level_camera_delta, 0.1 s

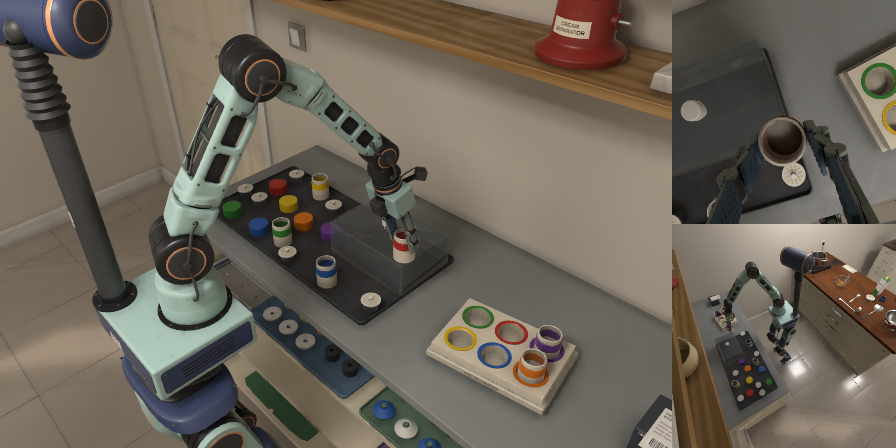R 121 878 1134, 22 96 17, 62 0 -79, 53. Base. Camera 1865, -3 59 81, 100 5 0

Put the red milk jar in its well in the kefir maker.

R548506462500514500490 B500500500
